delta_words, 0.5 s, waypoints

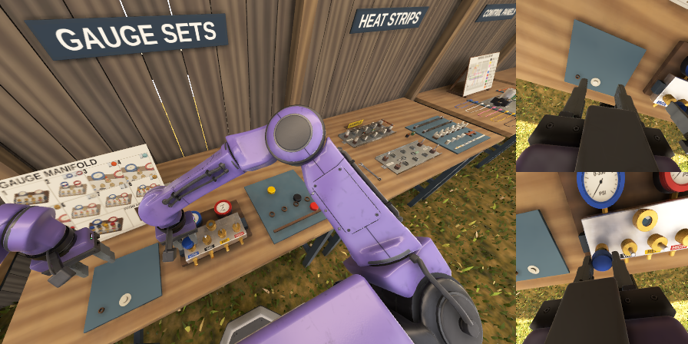R -225 548 221, 0 100 0, 90 0 43, 35. L -430 501 144, 0 100 0, 82 0 57, 50. Base. Camera 644, 0 72 70, 100 0 0

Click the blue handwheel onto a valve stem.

R right 1 down 14 tipaway 0 close 35 L right 1 away 1 B500500500
